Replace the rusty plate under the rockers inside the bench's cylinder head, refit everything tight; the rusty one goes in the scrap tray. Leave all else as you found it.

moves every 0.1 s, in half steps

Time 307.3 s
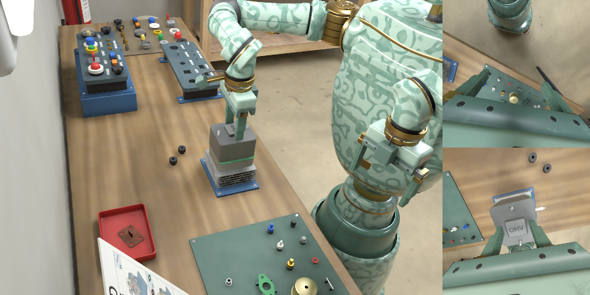C540 R516645439501600500466500594055e508600510 L589638389500600500560500420110e640566340

R500494500
R500480500499500503500
R489468502499498503500
R467462508500490500500
R438468512500484500500
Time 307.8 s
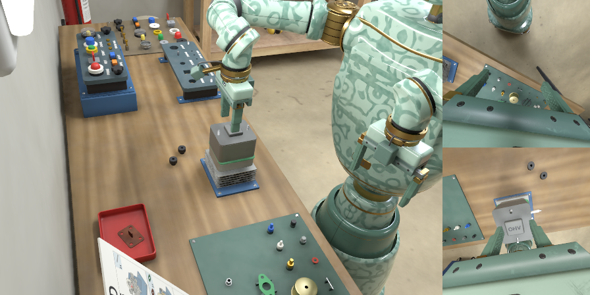C540 R511638440500600500462500592055e508596511 L589638389500600500560500420110e640566340

R415480516500482500500
R402494519500480500500
R399504521500480500500
R403518521500480500484
R416542517501480502500
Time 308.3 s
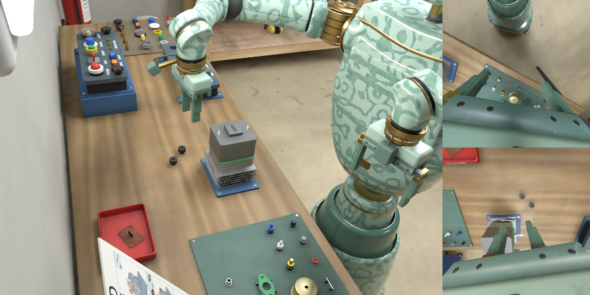C540 R486639444501600500446501584039e508593513 L589638389500600500560500420110e640566340

R432568514501480502500
R455588508499482503500
R473596506498482501500
R488596503498480501500
R496584501500480500500
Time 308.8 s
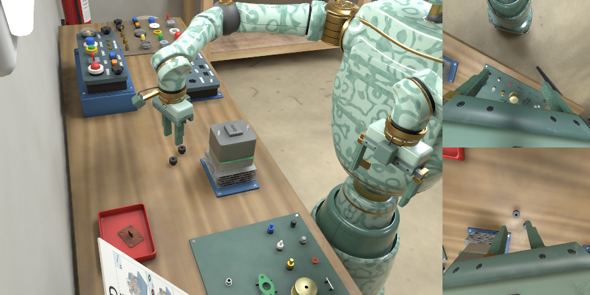C540 R477662446500600500432500573039e508602512 L589638389500600500560500420110e640566340

R500560500500486500500
R503536501498492501500
R503520501499496503500
R501510502
hold
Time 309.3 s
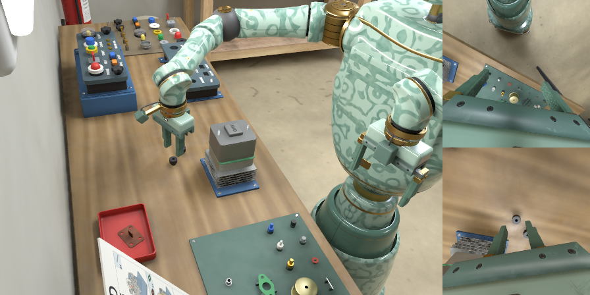C540 R477670446500600500428500570039e508607511 L589638389500600500560500420110e640566340

hold
hold
R500516500500500500496
R500532500
R500536500
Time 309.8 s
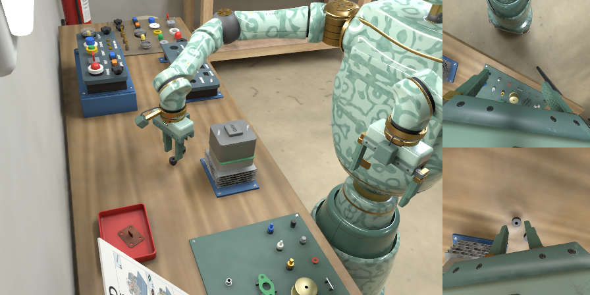C540 R477675446500600500428500570035e509609511 L589638389500600500560500420110e640566340

R498530501
R501522502
R503516501
R502512499
R500508500
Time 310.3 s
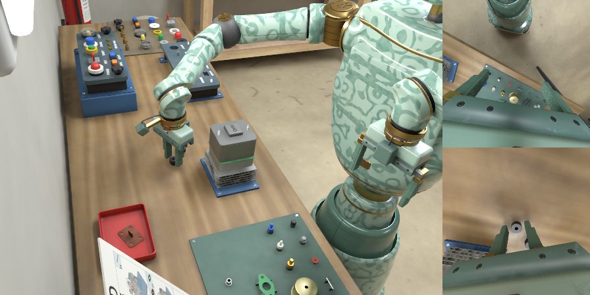C540 R477680446500600500428500570035e509612510 L589638389500600500560500420110e640566340

hold
hold
R500500500500500500466
hold
hold
R501498502
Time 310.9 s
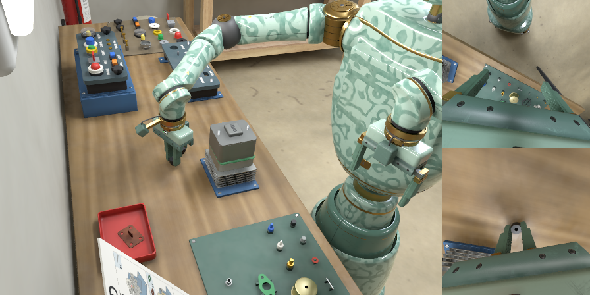C540 R477680446500600500428500570020e509612510 L589638389500600500560500420110e640566340

hold
hold
hold
R502480499
R502458499500492500500
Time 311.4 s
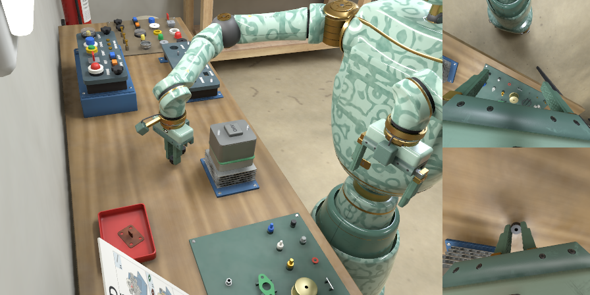C540 R477678446500600500428500569020e509611510 L589638389500600500560500420110e640566340

R503432501499454498500
R504416499501412497500
R507402500501390497500
R515396497501384497500
R519394497501384497500
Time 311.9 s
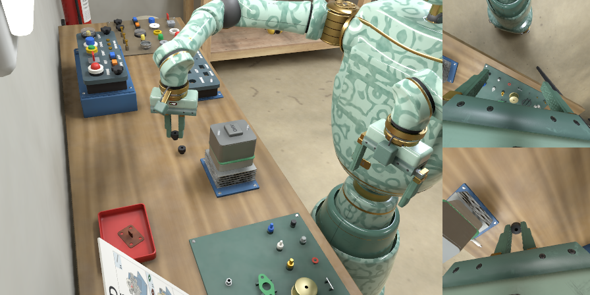C540 R479654446500600500400500492020e508598512 L589638389500600500560500420110e640566340

R526396495501384497500
R537402490501384497500
R549412484501384497500
R567430475501382497500
R582448468499382498500
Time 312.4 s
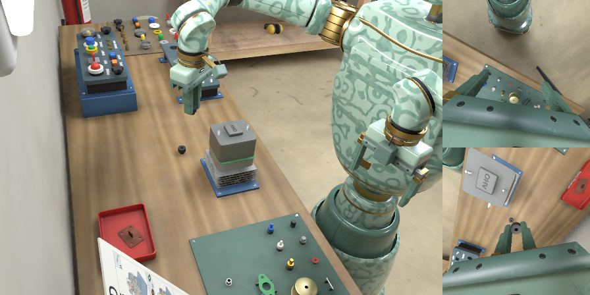C540 R492632441500600500458500409020e510582512 L589638389500600500560500420110e640566340

R587464464499384498500
R582476468501384497500
R558496476501384497500
R532516486499392498500
R512520497499430498500
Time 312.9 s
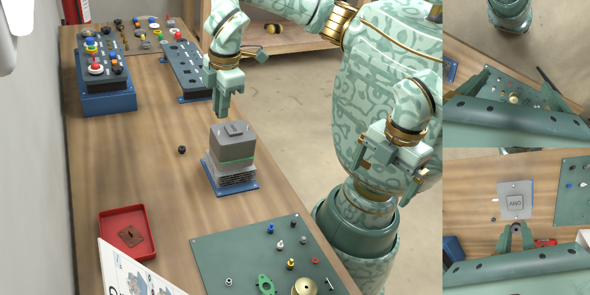C540 R507630435500600500553500415020e511577508 L589638389500600500560500420110e640566340

R503514501500470500500
R500506500
hold
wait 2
R501500502
R503502501
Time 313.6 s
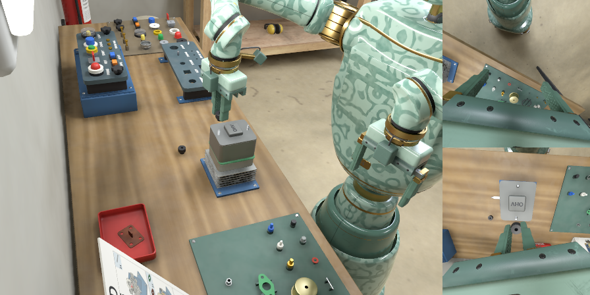C540 R507632435500600500558500419020e511577508 L589638389500600500560500420110e640566340

R503506501
R501508502
R501510502
R501510502
R501510502
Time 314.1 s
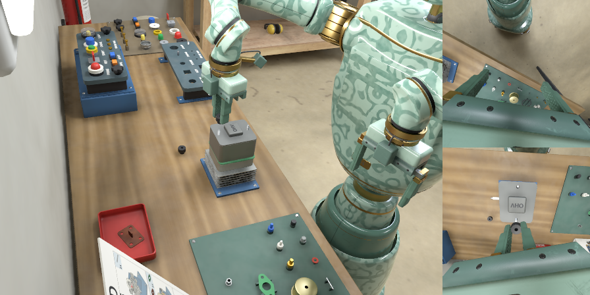C540 R507634435500600500558500419020e510578508 L589638389500600500560500420110e640566340

R500510500
R500510500
R500510500
R501510502
R501510502
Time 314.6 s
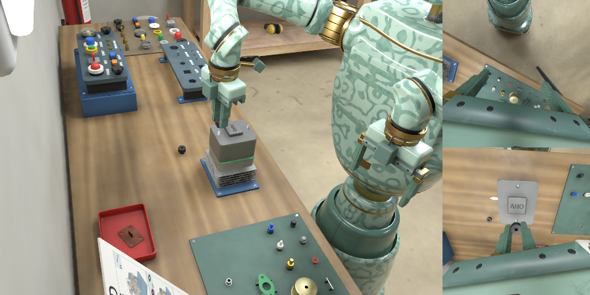C540 R507637435500600500558500419020e510580508 L589638389500600500560500420110e640566340

R503510501
R503510501
R500508500
R500508500
R501510502
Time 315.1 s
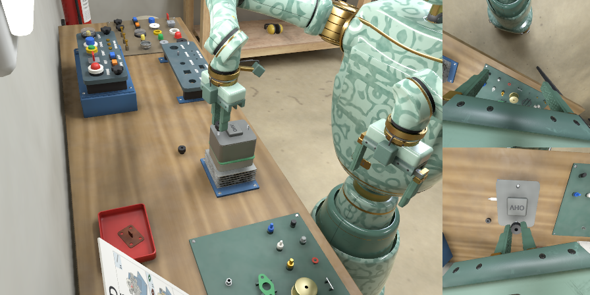C540 R507640435500600500558500419020e510581508 L589638389500600500560500420110e640566340

R501510502
R501512502
R500500500500500500500
hold
R503492501500500500500
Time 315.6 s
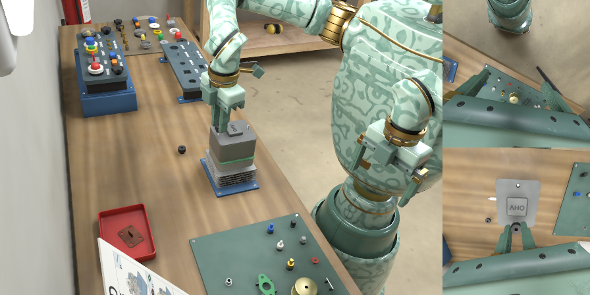C540 R507640435500600500558500419020e510582508 L589638389500600500560500420110e640566340

hold
hold
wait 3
R500500500501500497500
hold
R502500499
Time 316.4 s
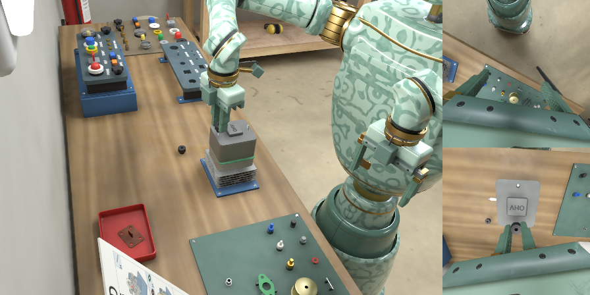C540 R507640435501600500558500419020e510582507 L589638389500600500560500420110e640566340

R504500499
hold
R506500501
R505500504
hold
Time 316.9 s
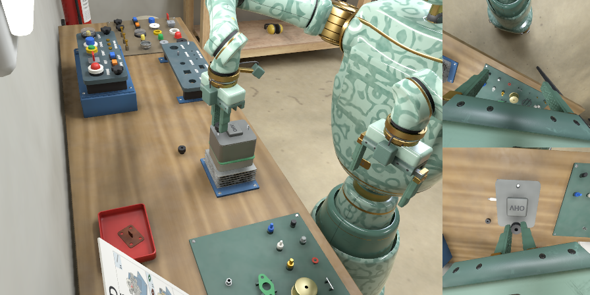C540 R507640435500600500558500419020e510582508 L589638389500600500560500420110e640566340

R502500503
hold
R501500502
R500500500
R499500498
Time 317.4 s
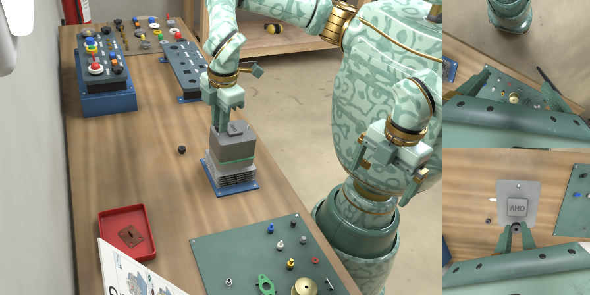C540 R507640435501600500558500419020e510582508 L589638389500600500560500420110e640566340

R502502499
R503504501
R503504501
R503506501
hold
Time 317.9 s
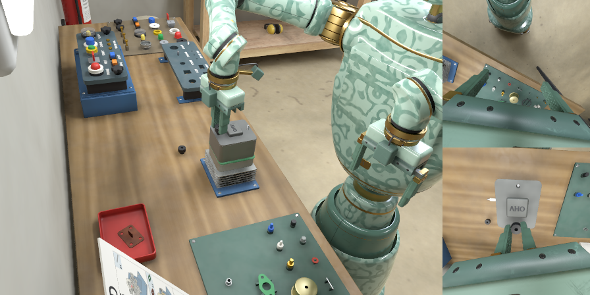C540 R507642435501600500558500419020e510582507 L589638389500600500560500420110e640566340

R503502501
hold
hold
R503498501500506500500
R502500499498542501500
R502500499498582501500
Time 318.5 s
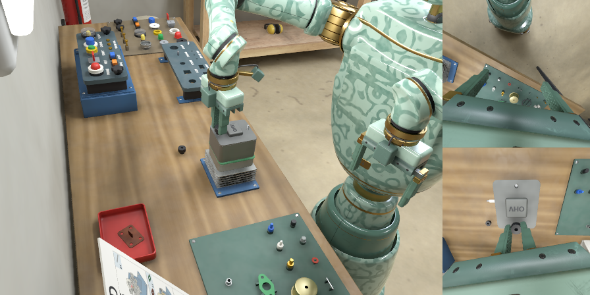C540 R507642435501600500548500412020e509583508 L589638389500600500560500420110e640566340

R502500499498604501500
R501500497501610502500
R501500497501610502500
R501500497499610503500
R499500496499608503500
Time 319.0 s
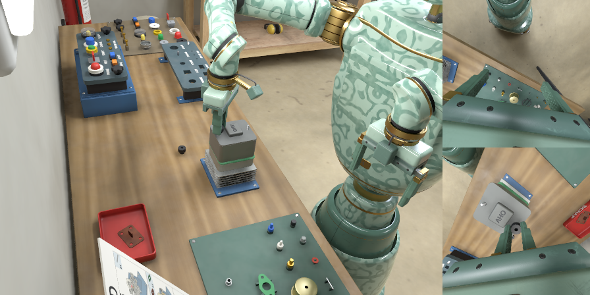C540 R507642435500600500455500411020e509586508 L589638389500600500560500420110e640566340

R499500496498608501500
R498500497498610501500
R498500497499610503500
R498500497499608503500
R498500497499608503500
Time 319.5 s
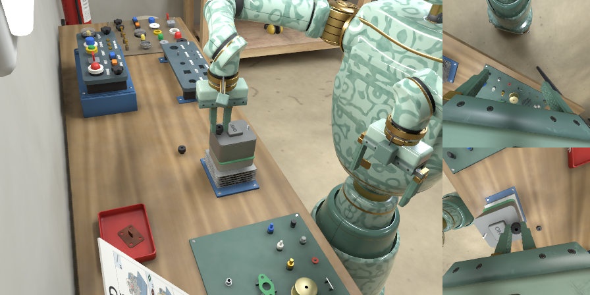C540 R507642435500600500401500488020e508590508 L589638389500600500560500420110e640566340

R497500495499610503500
R495500496499610503500
R496500498498608504500
R496500498499608506500
R496500498501610504500
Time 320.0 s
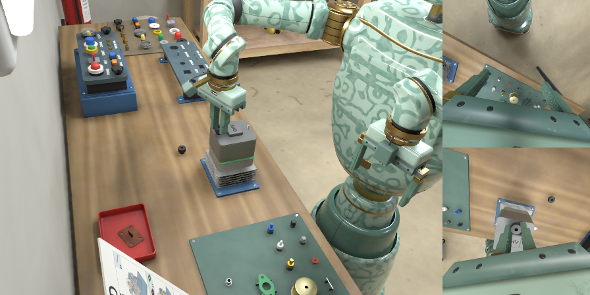C540 R507642436501600500435500576020e508595507 L589638389500600500560500420110e640566340

R496500498501610504500
R496500498501610504500
R497500499501610504500e499526496
R497500499501608504500
R497500499501608504500
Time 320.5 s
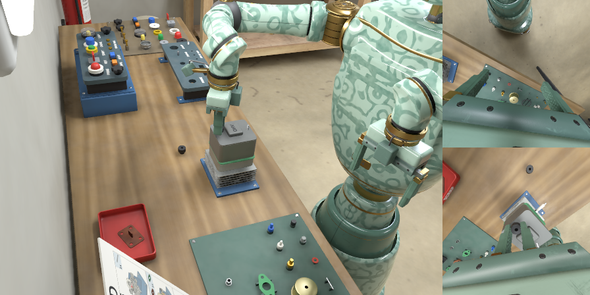C540 R506642436500600500528500596020e508601507 L589638389500600500560500420110e640566340

R497500499499610503500
R499500498501610502500
R500500500501610502500e501512494
R500500500501608502500e501504497
R500500500501608502500
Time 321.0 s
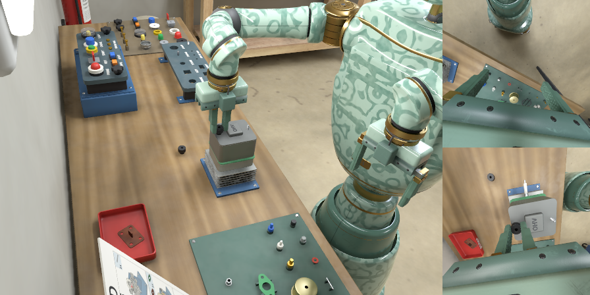C540 R506642436501600500596499529020e508605506 L589638389500600500560500420110e640566340

R500500500501602502500
R500498500501566502500
R500498500499526503500
hold
hold
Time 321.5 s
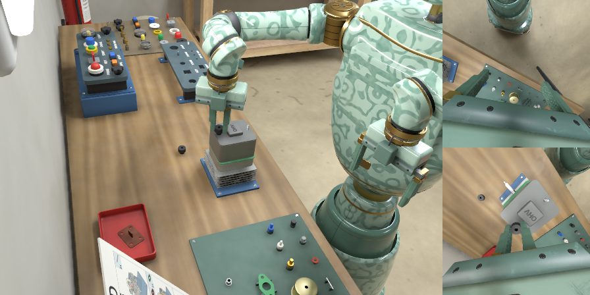C540 R507642436501600500598499480019e508607505 L589638389500600500560500420110e640566340

R500498500501500502511
hold
hold
hold
R503500501500492500500
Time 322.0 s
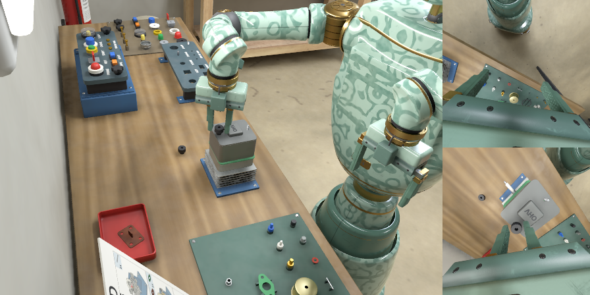C540 R506642436500600501598500480030e508607505 L589638389500600500560500420110e640566340

R502500499499452498500
R500500500499410498500
R501498502500390500500
R501498502500386500500
R498498501499386498500
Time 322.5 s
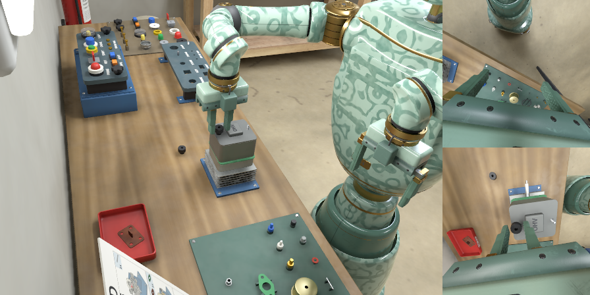C540 R507642436500600501586500552030e508602506 L589638389500600500560500420110e640566340

R498498501501386497500
R500498500502384499500
R502498499500384500500
R503498501499384498500
R501498502499384498500
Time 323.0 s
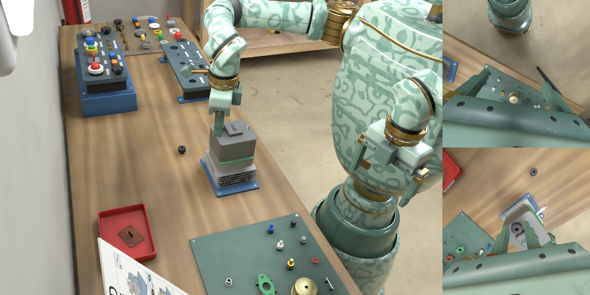C540 R507642435499600500498500600030e508596507 L589638389500600500560500420110e640566340

R498498501499386498500
R500498500501386497500
R500498500502386499500
R500498500500384500500
R501498502499384498500
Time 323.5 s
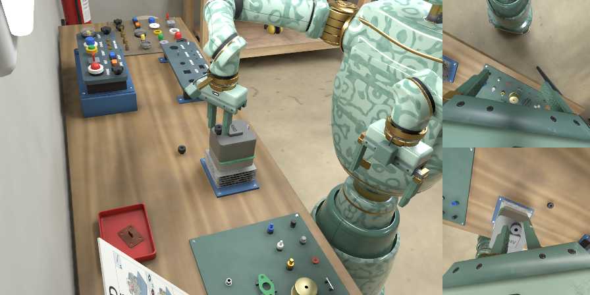C540 R506642435499600500413499549030e508590508 L589638389500600500560500420110e640566340

R501498502499384498500
R500498500499384498500
R500498500501386497500
R502498499502386499500
R503498501500384500500
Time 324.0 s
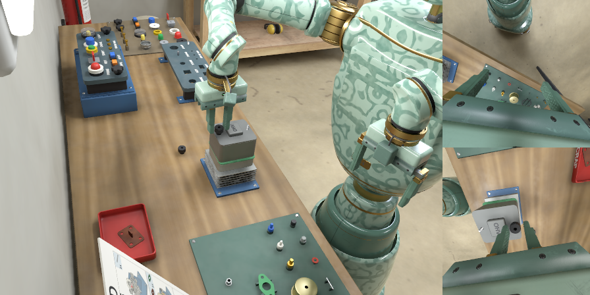C540 R506642435500600500414500449030e509586508 L589638389500600500560500420110e640566340

R501498502499384498500
R501498502501392497500
R500498500500432500500
R500500500500474500500
hold
